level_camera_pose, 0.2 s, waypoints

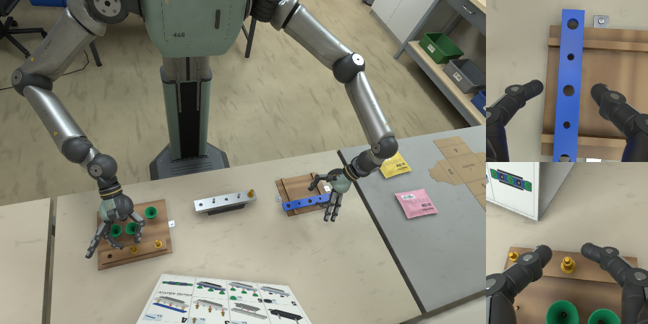R -216 860 226, 32 63 -70, -91 0 -42, 28, tips 0 -24 145, 23 102 129, 0 22 146, -23 102 129. L 416 891 435, -50 85 -18, -27 5 96, 47, tips 0 33 145, 23 -102 130, 0 -32 147, -23 -102 129. Base. Camera 972, 13 84 53, 99 -15 0
R446715307532563430409500458028t500500500i500500500m500500500r500500500 L604723359450585482473505596047t500500500i500500500m500500500r500500500 B500500500

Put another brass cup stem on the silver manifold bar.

R446716307532563430409500458028
